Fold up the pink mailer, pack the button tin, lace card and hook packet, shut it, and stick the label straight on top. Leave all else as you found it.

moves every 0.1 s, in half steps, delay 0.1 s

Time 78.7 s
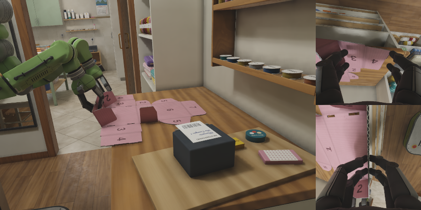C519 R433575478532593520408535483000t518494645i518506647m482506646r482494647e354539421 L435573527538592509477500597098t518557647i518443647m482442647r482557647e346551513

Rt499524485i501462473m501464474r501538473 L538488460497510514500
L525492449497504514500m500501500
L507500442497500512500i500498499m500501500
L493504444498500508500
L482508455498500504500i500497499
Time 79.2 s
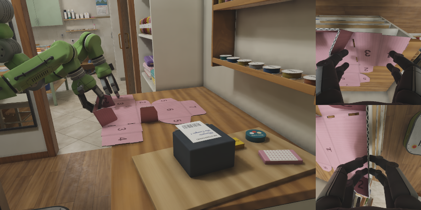C519 R433575478532593520408535483000t518494645i518506647m482506646r482494647e354539420 L442571515527596505483500599097t518557647i518444647m482442646r482557647e356547511

L480510469
L477510477
L479508481i500498500
hold
L502498504
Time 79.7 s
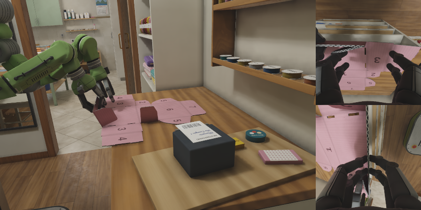C519 R433575478532593520408535483000t518494645i518506646m482506646r482494647e354539420 L437574508527596505483500599099t518557647i518442646m482442646r482557647e352548510

L519488527500500498500
L530482550
L523484567
L506490574500498498500i500501500
L482498573502494498500
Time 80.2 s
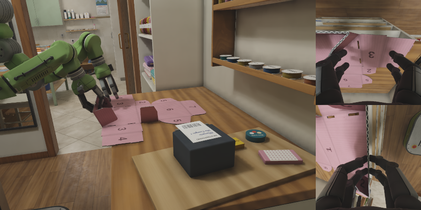C519 R433575478532593520408535483000t518494645i518506646m482506646r482494647e354539420 L442571517527596504483500599100t518557647i518441646m482442646r482557647e357547512

L475500565500490500500t500497500i500503500m500503500r500499499
L514494541492494504500t500492500i500509500m500509500r500493499
L565484515482502505500t500489500i500513500m500512500r500489500
L594480501478508505500t500491500i500513500m500512500r500487500
L600484495478508505500t500494500i500506500m500505500r500494500
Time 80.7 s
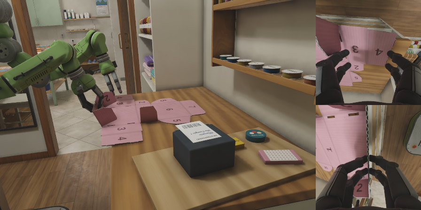C519 R433575478532593520408535483000t518494645i518506646m482506646r482494647e354539421 L448569530525597497480508598081t518548647i518451646m482451646r482549646e368542519

L596488493480504501500t500496500i500506500m500505500r500495500
L593492491482502497500t500496500m500504500r500497500
L587498488484500495500t500499500i500512499m500512499r500488499
R496498498 L579508488484500495500t500499500i500501500m500502500r500498500
L551526486t500494500i500507500m500508500r500492500
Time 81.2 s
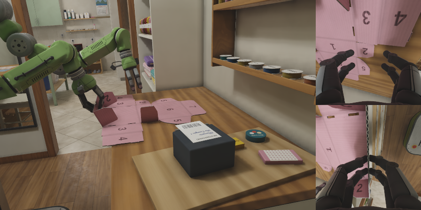C519 R433575478532593520408535483000t518494645i518506646m482506646r482494647e354539420 L471568528523595481483523596067t518542647i518460646m482460646r482540646e384532524

L521538487t500498500i500496501m500496501r500504501
L500530490
Lt500502500
hold
L498498498
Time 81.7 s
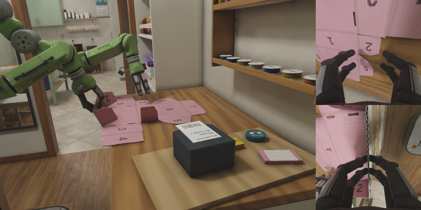C519 R433575478532593520408535483000t518494645i518506646m482506646r482494647e354539420 L478574526524594477484527595065t518540647i518460647m482460647r482540647e388530524

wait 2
Rt500513493i501479489m501480489r501521489
Rt500501500i500499500m500499500r500501500
Rt500499500i500501500m500501500r500499500
Rt500499500i500501500m500501500r500499500
Rt500498499i500501499m500501499r500499499
Rt500498499i500502499m500502499r500498499
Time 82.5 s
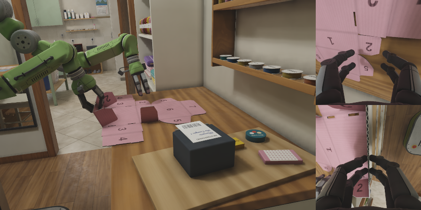C519 R433575478532593520408535483002t518491646i518509647m482509647r482491647e354539420 L478574526525594477484527595066t518541647i518459647m482459647r482541647e388530524

Rt500491500i500510499m500509499r500490499
Rt500491501i500510500m500509500r500489500
Rr500492500
Ri500503500
R494486496t500495500i500505500m500505500r500495500
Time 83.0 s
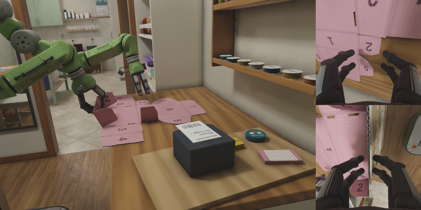C519 R433575478532593520408535483021t518482646i518519647m482518646r482482647e354538420 L478574526525594477484527595066t518541647i518459647m482459647r482541647e388530524

R486462491t500490500i500509500m500510500r500490500
R479442487500502500500t500487500i500513500m500513500r500487500
R477434487i500510500
R487444487502516506500t500499500i500502500m500503500r500498500
R500458490504538510500t500496500i500504500m500505500r500496500
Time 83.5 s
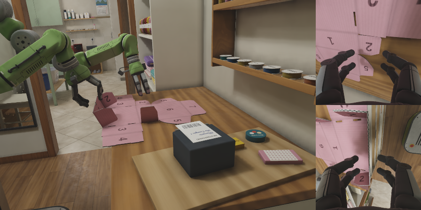C519 R429562475532593519407534488046t518469646i518531647m482530646r482469647e353535420 L477574526525594477484527595066t518541647i518459647m482459647r482541647e388530524

R514474495505554514500t500491500i500509500m500509500r500491500
R522486497505560514500t500489500i500511500m500510500r500489500
R524494497505562516500r500492500
R524496497505562516500m500504500
R524496497505562514500
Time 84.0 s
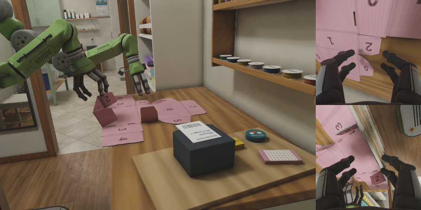C519 R434559474526596508410521538065t518459646i518540647m482540646r482460647e362531427 L478574526525594477484527595066t518541647i518459647m482459647r482541647e388530524

R524496497505560514500
R524496497505560514500
R526496497505560514500
R524498497505560514500
R524500495505560514500
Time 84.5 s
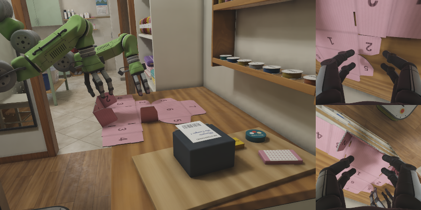C519 R441558474515599501442508581066t518459646i518541647m482541646r482459647e373527433 L478574526525594477484527595066t518541647i518459647m482459647r482541647e388530524

R526506495505560514500
R526518495505560514500e543488512
R522538495505548514500e532496506
R514564497504526510500e518516501 Le502496500
R508582496500508506500
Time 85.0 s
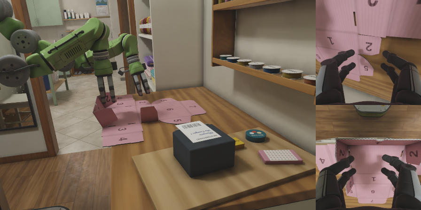C519 R447564473503600501481500598066t518459646i518541647m482541646r482459647e381525435 L478574526525594477484527595066t518541647i518459647m482459647r482541647e388530524

R506588496500500504500
R502576498500500502500
R498554498
R496536496
R494530496
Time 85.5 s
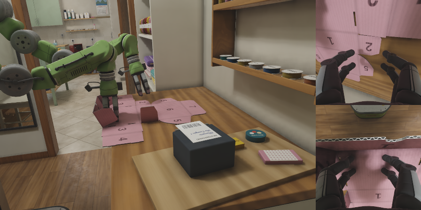C519 R448583473500600500483500599066t518459646i518541646m482541646r482459646e382533435 L478574526525594477484527595066t518541647i518459647m482459647r482541647e388530524

R494532496
R494532496
Rt501501500
Rr500501501
Rt501501501
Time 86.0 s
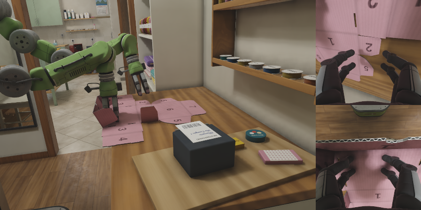C519 R448583473501600501483500599066t518458646i518540646m482540646r482458646e382533435 L477574526525594477484527595066t518541647i518459647m482459647r482541647e388529524

R494532494500498500500i500501502m500502501 L502502500
R494532494500498494500t500502501i500502502r500502502 L502504500
R492532494500500490500 L502506498
R492532494503500486500i500502502 L500506498
R494532494503500486500 L500506498500498500500
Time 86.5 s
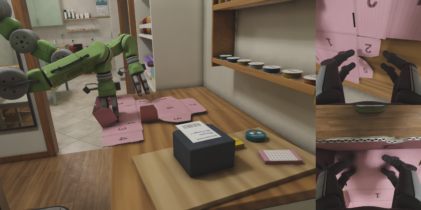C519 R448583473509600502482500598066t519459647i518541646m482540647r482459647e378536433 L477575526525594477484527595066t518541647i518459647m482459647r482541647e388530524

R494532494503500486500m500502501 L502506500
R496532496503500488500m500502501 L502508500
R496532496503500488500 L502508500
R498532496500500490500i500502502 L502510496498500500500
Rm500503500 L504514492494500500500
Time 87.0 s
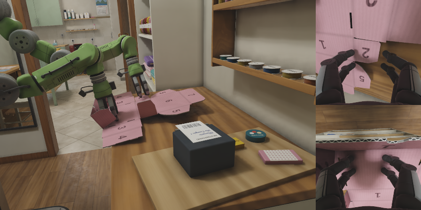C519 R447582473521598504482499598066t519459647i518541646m482540647r482459647e372540430 L477576525526594477483528595066t518541647i518459647m482459647r482541647e387530524

L507514488492500500500
L507502486
Rt499501500i500502502 L507492486
L507484488
L504480490
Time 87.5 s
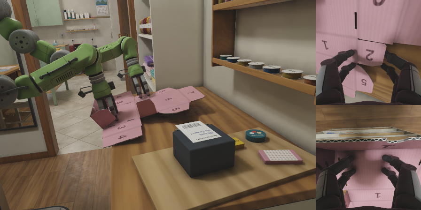C519 R447582473521598505482499598065t518459647i518541646m482542647r482459647e371540430 L477576522526593474483531594067t518542647i518459647m482459647r482541647e387530523

L504476494
R502534496498500504500m500501500 L507474488502500500500
R502534496498500510500 L509470472506500500500t500497500
R502534496497500514500 L512472457508500502500
R502534496495500516500 L513482447506500502500t500496500
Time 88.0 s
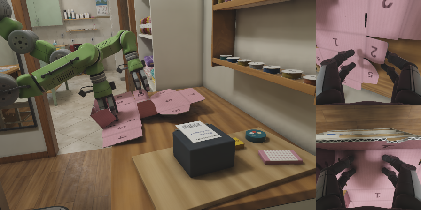C519 R447582473517598504482499598065t518459647i518540646m482542647r482458647e374539431 L478568517526594477483528595067t518543647i518459647m482459647r482541647e389529520

R500534496495500516500t500501499i500503502m500499499 L515492445506500502500
R500534494495500516500i500504502 L513500445t500497500
R498534496495500518500m500499500r500502501 L513502447504500502500
R498534496495500518500t500499500 L513508447504500502500
R496534496495500514500r500502501 L513514449504500500500
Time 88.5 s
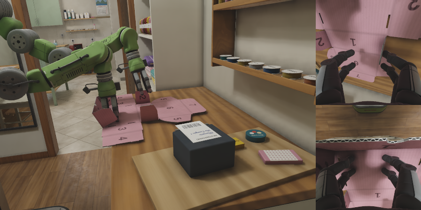C519 R448583473503600502482499598065t518460646i518540646m482541646r482458646e381534434 L481568503524595481483523596065t518541647i518459647m482459647r482541647e392527513

L510524452504500500500
L508530458504500500500
Rr500503501 L508532466504500500500
Ri500504502 L505532476
Rm500499500 L505528482502500500500
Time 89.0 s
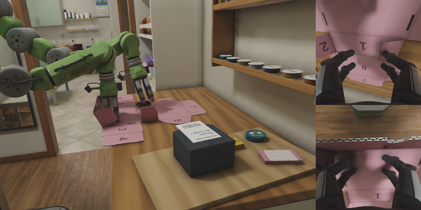C519 R448583473501600501482499598066t518459646i518541646m482542647r482459646e382534435 L483575493524596485483520596065t518540647i518459647m482459647r482541647e392526507

L504520490t501499500
Ri500504502r500503502 Lt501500500
Rt501500501 L500494508502500500500
L497472524
L494460540504500500500t499494500i500506500m500505500r500495500
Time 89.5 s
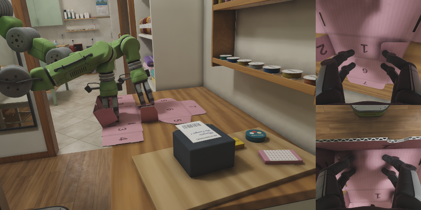C519 R448583473501600501482499598066t518459646i518541646m482541647r482459646e382534435 L483576493524596486483518597064t519540647i518459647m482459647r482541647e392526507

Ri500504502 L494464550508500502500t499489500i500511500m500511500r500489500
L495478552510500502500t499488500i500512500m500512500r500488500
L504492550512500503500t500488500i500512500m500512500r500488500
L512504549514500501500t500487500i500513500m500513500r500487500
L518510547514500499500t500494500i500512500m500512500r500488500
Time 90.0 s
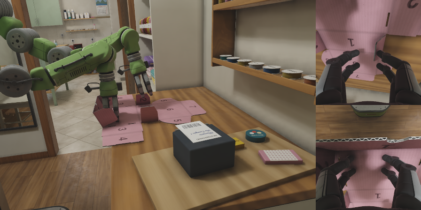C519 R448583473501600501482499598066t519459647i518541647m482541647r482459646e382533435 L482569507523597495483509598033t518523647i518475647m482474647r482526647e393525511

Rt499500500 L518514545514498499500t500494500i500506500m500506500r500494500
Ri500505502 L518514543514498499500t500498499i500502499m500503499r500497499
L514512533510500498500t500493498i500507497m500507497r500493497
L509508516t500499500i500502500m500502500r500498500
L504502504502500500500
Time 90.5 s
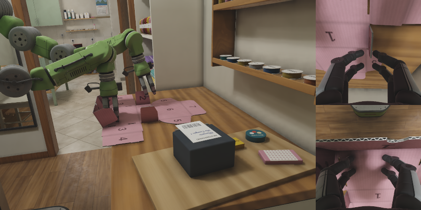C519 R448583473501600501482499598066t518459647i518541647m482541647r482459646e382533435 L486572516524597504482500598015t518515646i518484645m482484645r482516646e395523512

hold
Rt500499499 Lt500496500i500504500m500504500r500496500
Li500505500m500506500r500494500
Rr500502502 Lt500495500i500505500
Rt501500500 Lt500496500i500505500m500505500r500495500
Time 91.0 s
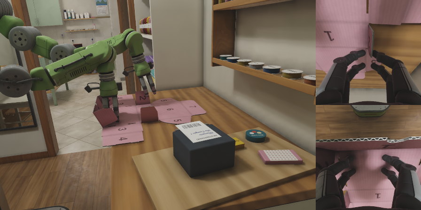C519 R448583473501600501482499598067t518458646i518541647m482541647r482459646e382533435 L486572516524597504482500598010t518513646i518487647m482487647r482513647e395523512

Rt500501501 Lt500495500i500505500m500506500r500494500
Lt500495500i500505500m500506500r500494500
Lt500495500i500505500m500506500r500494500
Lt500500499i500502499m500502499r500498499
Lt500490495i500516492m500515492r500485492
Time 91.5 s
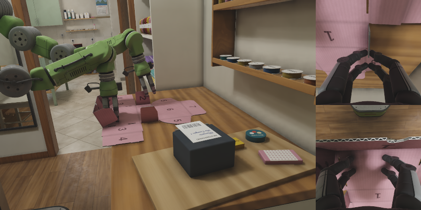C519 R448583473501600501482499598066t518459647i518541647m482541647r482459647e382533435 L486572516524597504482500598000t518508647i518491647m482493647r482507647e395523512

Lt500480489i500529482m500528482r500472482
Lt500474483i500536474m500536473r500464473
Lt500475484m500535475r500465475
Li500536475r500465475
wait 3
L502502500
Ri500506502 L504504502
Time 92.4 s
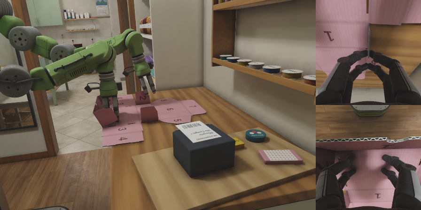C519 R448583473501600501482499598066t518459647i518541647m482541647r482459647e382533435 L486572516524597504482500598000t518506645i518493646m482495645r482505645e395523512

hold
L504502502
hold
hold
Rr500501501 L490490498500500496500
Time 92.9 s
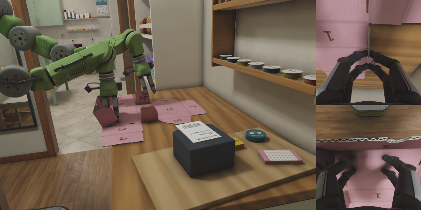C519 R448583473501600501482499598066t518459647i518541647m482541647r482459647e382533435 L486572516524597504482500598000t518506645i518493646m482495645r482505645e395523512

R492538496i500506501 L476476495502500490500
L464472494503500488500
R492540494 L460476494503500488500
L458482492503500488500
L454488490502500490500
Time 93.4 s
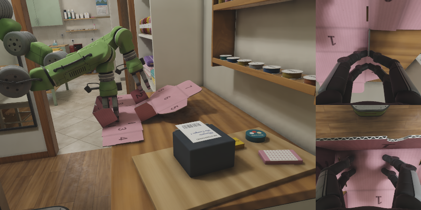C519 R448583473502600501482499598066t518459647i518541646m482541646r482459646e382534434 L478566515535593506482500598000t518506645i518493646m482495645r482505645e384533511

Rt501499500m500500501 L452494492502500490500
R492540496 L454500492500500492500
Rr500501503 L470502495500500496500
hold
hold
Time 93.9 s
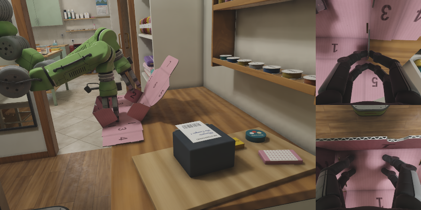C519 R448583473503600501482500598066t519459647i518541646m482541646r482459646e381534434 L469564513542590508482500598000t518506645i518493646m482495645r482505645e374540510

hold
L482508497500500498500
Rt499500500 L464512494502500492500
L456518492502502490500
R492534494t500503499i500500501m500497500r500503501 L458522492502500490500
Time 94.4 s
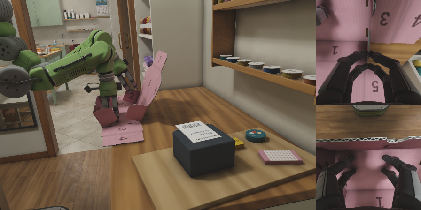C519 R448583473502600501482500598066t519459647i518541646m482541647r482459646e382534435 L465565512546588509482500598000t518506645i518493646m482495645r482505645e369543510

R494502496t500508500i500492501m500492501r500509501 L470530495500500494500
R496462496t500505500i500493500m500493500r500507500 L482532497500500498500
R500424500t500516497i500474495m500476495r500524495 L490526498
R502400502t500527492i500461486m500462486r500538486
R502400500t500500501i500500501m500500501r500500501
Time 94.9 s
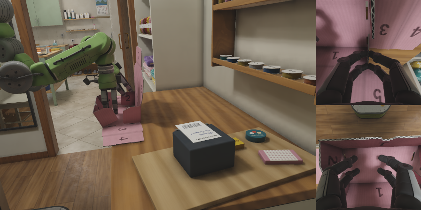C519 R448570472501600500482500598025t518477644i518518642m482518643r482482643e383528435 L459569511551586509482500598000t518506645i518493645m482495645r482505645e358548510

R508408492t500492503i500512504m500513504r500487504e512428501 Le500504500
R524432463e511428487 Le500506500
R535458432e513448475 Le500506500
R542482412
R544500412
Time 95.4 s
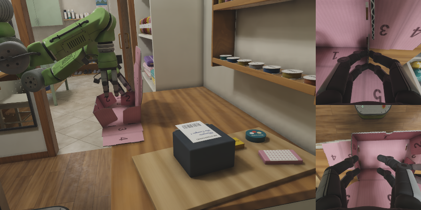C519 R454554461500600500482500598044t518470647i518529646m482530646r482470647e387514431 L459569511551586509482500598000t518506645i518493645m482495645r482505645e358548510

R531526439i500501500
R513550473 L500518502
R502564494
R500566502
R500568502
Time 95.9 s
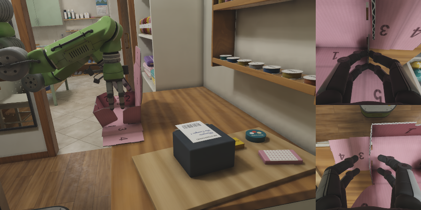C519 R458566452500600500482500598045t518469647i518530646m482530646r482470647e388521428 L459569511551586509482500598000t518506645i518493645m482495645r482504645e358548510

R500562502
R500538502
R500514502
R500502500
hold
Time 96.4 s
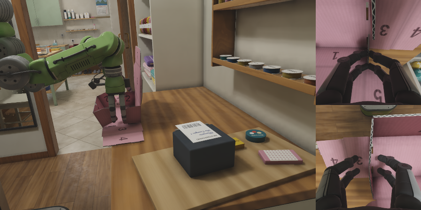C519 R459575452500600500482500598045t518469647i518530646m482530646r482470647e387526428 L459569511551586509482500598000t518506645i518493645m482495645r482504645e358548510

hold
hold
hold
R502502502
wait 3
R494500502t500506500i500495500m500495500r500506500 Lt501479488i500532480m500530480r500470480
R490500504t500511500i500489500m500489500r500511500 Lt501482490i500528483m500527483r500473483
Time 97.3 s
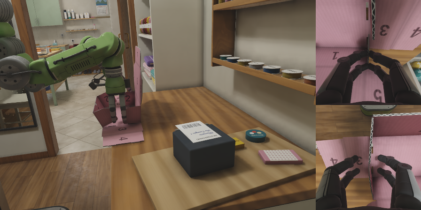C519 R459575453500600500482500598045t518469647i518530646m482530646r482470647e387526428 L459569511551586509482500598000t518506645i518493645m482495645r482504645e358548510

R492500504t500512500i500488500m500488500r500512500 Lt501484492i500526486m500525486r500475486
R496498504t500512500i500488500m500488500r500512500 Lt500485492i500524487m500523487r500477487
R498500506t500501500i500498500m500498500r500502500 Lt500486493i500522488m500521488r500478488
Rt500505498i500493498m500493498r500508498 L502518502i500521489m500520489r500479489
R500500504t500503500i500498500m500498500r500503500 Lt501487493r500480489
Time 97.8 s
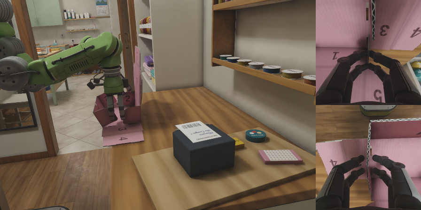C519 R457575454500600500482500598018t518483647i518517646m482518647r482483647e386526428 L459569511551586509482500598000t518506645i518493646m482495645r482505646e359548510

R502500504i500496500m500496500r500505500 Lt501487494i500520490m500519490
R504500504t500503501i500497501m500497501 Lr500481490
R506500504t500503498i500495498m500494498r500506498 Lt500487494i500519490
R506500504t500509496i500487495m500487495r500513495
R504500504t500503500i500497500m500497500r500503500
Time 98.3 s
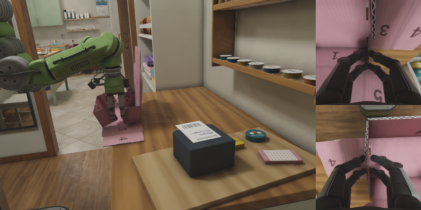C519 R458575454500600500482500598006t518489646i518511645m482511646r482490646e387526429 L459569511551586509483500598000t518507645i518494646m482495645r482504645e359548510

R502500502i500500502m500502502r500496502 Li500518491m500518491
Rt500498501i500502501m500500501r500501500
Rt500503498i500494497m500493497r500508497
Rt500511495i500484492m500483492r500518492
Rt500513494i500483492m500482491r500519491
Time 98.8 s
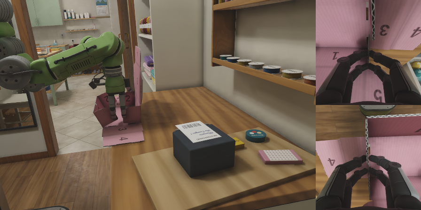C519 R458575455500600500482500598000t518491645i518508645m482508645r482493645e387526429 L460569511551586509483500598000t518507645i518493645m482495645r482505646e359548510

R500502502t500511495
R500508508
R501516514
R501524516m500483492
R499530516 Lt500490496i501514494m500513494r500486493
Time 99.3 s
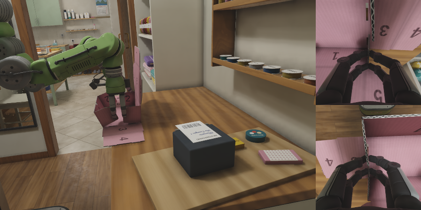C519 R458576457501600500482500598000t518493645i518506644m482507645r482494645e387526429 L459569511551586509483500598000t518507646i518493646m482496645r482505646e359548510

R499536512 Lt500497498i500505498m500504498r500496498
R500540510 L504510502t500500499i500500499m500499500r500501500
R498546506 L500478502t500501499i500499499r500501500
R496548500 L490440502t500501500i500498500m500498501r500502501
R490548496500498504500 L471422511500496504500t500502500i500498500m500498500r500503500
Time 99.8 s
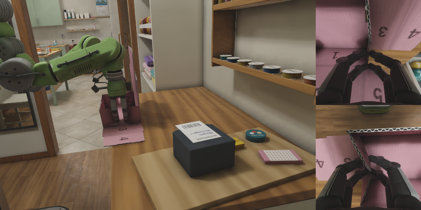C519 R459581460501600500482500598000t518493645i518507645m482508645r482494644e388528431 L458564512550586509482500598001t518508645i518492646m482494645r482507646e359547510

R486544493 L451432526498494508500t500506501i500494501m500493501r500508500
R486544493 L434462549497490512500t500512501i500488501m500487501r500513500
R486542495498500504500 L425490566497486514500t500516500i500484500m500482501r500517500
R488534495500500498500 L418508572497482512500t500518500i500481500m500480500r500519500
R486532495500500492500 L414518570500480506500t500516500i500483500m500482500r500517500
